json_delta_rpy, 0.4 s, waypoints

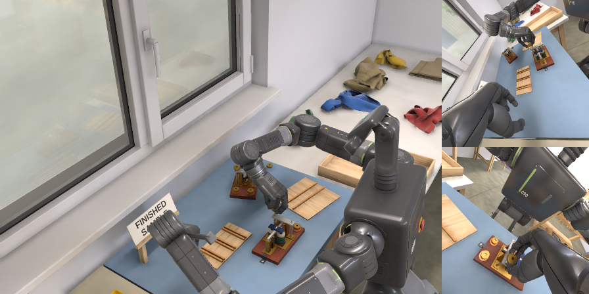R 362 10 121, 0 -1 -100, -100 7 0, 16, tips 15 29 125, 24 62 126, 5 59 125, -11 43 56, -22 42 51. L 449 380 192, 0 -1 -100, -26 97 -1, 17, tips 15 -24 124, 15 -69 126, 7 -43 74, -10 -40 66, -21 -40 59. Base. Camera -118 1156 1167, 43 -72 -54, -87 -49 -4

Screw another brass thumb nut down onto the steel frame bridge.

{"right": {"position": {"x": 0.1, "y": -0.1, "z": -6.0}, "rotation": {"roll": 0.4, "pitch": 0.0, "yaw": 0.3}, "grip": 0.01, "thumb": {"thumb_x": 2.2, "thumb_y": 16.4, "thumb_z": -4.9}, "index": {"index_x": -2.5, "index_y": -10.7, "index_z": -3.7}, "middle": {"middle_x": -0.1, "middle_y": -5.6, "middle_z": -1.9}, "ring": {"ring_x": -0.2, "ring_y": 0.2, "ring_z": -0.2}, "little": {"little_x": 0.4, "little_y": 0.0, "little_z": -0.1}}, "left": {"position": {"x": 0.4, "y": -1.0, "z": 0.2}, "grip": 0.18, "thumb": {"thumb_x": 0.1, "thumb_y": 0.1, "thumb_z": 0.0}, "index": {"index_x": -0.1, "index_y": 0.2, "index_z": -0.1}, "middle": {"middle_x": -0.1, "middle_y": -0.2, "middle_z": -0.6}, "ring": {"ring_x": -0.1, "ring_y": -0.2, "ring_z": -0.4}, "little": {"little_x": 0.3, "little_y": 0.0, "little_z": 0.0}}}
